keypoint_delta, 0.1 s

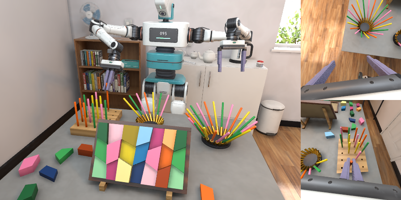R -247 411 1129, -19 82 -54, -94 0 33, 9. L 475 307 1187, 3 97 -26, -99 0 -11, 128. Base. Camera 598, 1 39 92, 100 -1 0

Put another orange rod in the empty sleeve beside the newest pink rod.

R520462501492497500508495491 L500500500
